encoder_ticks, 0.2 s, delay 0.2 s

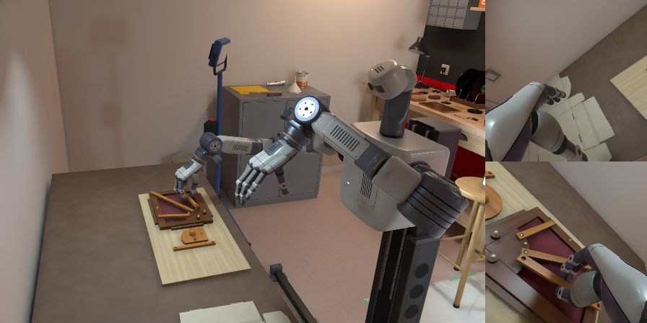R joints 26 62 -16 93 64 -66 1, 572 -453 902, 0 0 -100, 99 15 0, 11, tips 15 32 125, 24 58 125, 7 58 125, -10 41 63, -21 39 57. L joints 116 43 -82 110 -98 93 -114, 519 141 1193, 0 0 -100, -100 0 0, 96, tips 15 12 123, 21 -106 124, 4 -106 125, -13 -107 122, -28 -104 102. Torso joints 673. Base. Camera 893 979 1651, -33 -86 -38, -94 34 4
2341,2753,1869,3107,2776,1298,2065,11,15,32,125,24,58,125,7,58,125,-10,41,63,-21,39,57,3364,2533,1113,3298,935,3105,756,96,15,12,123,21,-106,124,4,-106,125,-13,-107,122,-28,-104,102,673,0,0,2048

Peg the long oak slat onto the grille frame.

2336,2750,1867,3104,2772,1305,2063,0,15,36,124,23,57,125,6,55,124,-10,41,63,-21,39,57,3364,2533,1113,3297,935,3105,755,96,15,12,123,21,-106,124,4,-106,125,-13,-107,122,-28,-104,102,673,0,0,2048
